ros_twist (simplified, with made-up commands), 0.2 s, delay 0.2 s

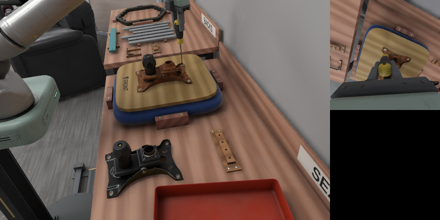R 649 309 258, 0 0 -100, 46 -89 0, 31. Base. Camera 492 -770 624, 4 81 -58, 99 -13 -11

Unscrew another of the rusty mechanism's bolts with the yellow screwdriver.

twist: {linear: {x: -0.002, y: 0.000, z: 0.040}, angular: {x: 0.01, y: 0.01, z: -0.19}}
gripper: {position: 0.021}
cmd_vel: {linear: {x: 0.000, y: 0.000}, angular: {z: 0.00}}
